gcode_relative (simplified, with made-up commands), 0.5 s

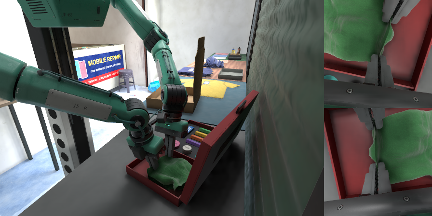R 553 -216 40, 13 24 -96, 98 -18 9, 3. L 574 -139 40, 3 -26 -96, -98 18 -8, 3. Base. Camera 779 -627 448, -39 83 -40, 91 42 -1

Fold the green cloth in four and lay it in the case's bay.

T1 G91 G1 X-44.7 Y10.7 Z-13.3 A0.8 B4.4 C1.2 S0.0
T2 G91 G1 X-44.0 Y10.9 Z-14.0 A1.0 B4.2 C-1.4 S1.3
